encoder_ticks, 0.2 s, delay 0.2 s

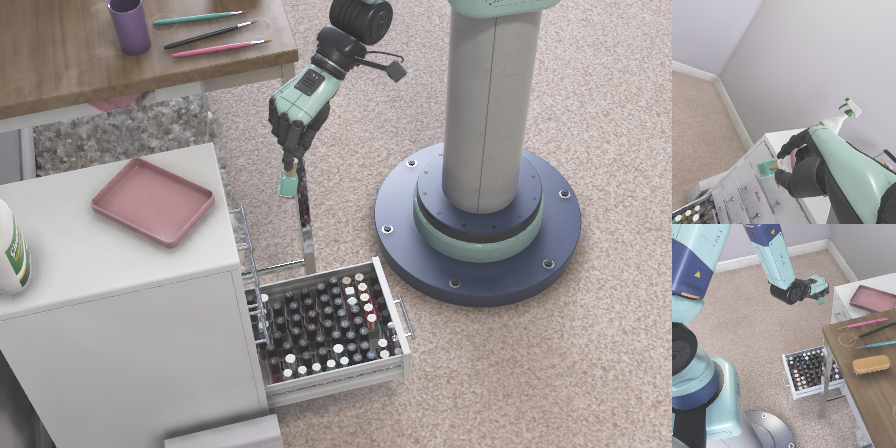R joints 52 49 -1 119 -2 -43 -2, 358 -424 701, 17 -27 -95, 62 -72 32, 0, tips 15 43 123, 22 72 127, 5 36 72, -9 33 67, -19 32 66. Camera 1431 -484 1820, -63 7 -77, 16 99 -5
2640,2600,2034,3398,2029,1562,2026,0,15,43,123,22,72,127,5,36,72,-9,33,67,-19,32,66

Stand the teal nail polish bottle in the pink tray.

2692,2540,2018,3238,2016,1858,2056,0,16,48,122,22,68,126,5,35,73,-10,33,67,-18,32,66
